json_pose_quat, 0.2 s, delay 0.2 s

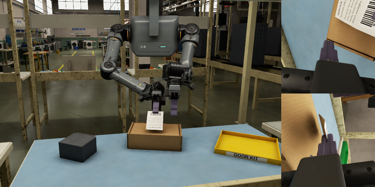R 617 33 149, 94 -2 -34, 34 -1 94, 0. L 682 118 167, 44 -1 -90, -90 1 -44, 0. Base. Camera 1764 65 513, -97 -9 -23, -9 100 0
{"right": {"position": [0.617, 0.033, 0.149], "rotation": [0.410, 0.585, 0.574, 0.400], "gripper": 0.000}, "left": {"position": [0.682, 0.118, 0.167], "rotation": [0.158, -0.684, 0.693, -0.162], "gripper": 0.000}, "base": [0.000, 0.000, 0.000]}

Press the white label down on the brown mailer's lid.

{"right": {"position": [0.616, 0.033, 0.141], "rotation": [0.411, 0.586, 0.573, 0.399]}, "left": {"position": [0.682, 0.101, 0.157]}}
